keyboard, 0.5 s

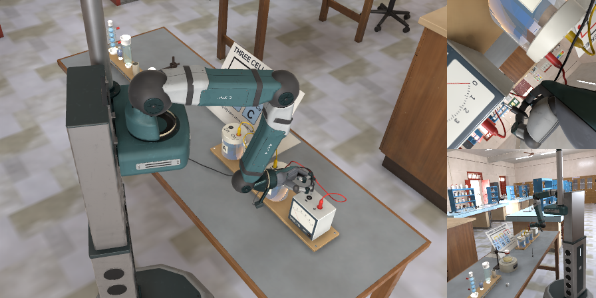R 351 1121 1028, 90 4 -42, 42 4 91, 0, tips 18 35 106, 19 55 108, 7 45 62. Base. Camera 1293, 3 69 73, 100 -5 0

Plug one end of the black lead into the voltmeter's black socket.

> a1 f2 s5 i4 e1 j1 x1
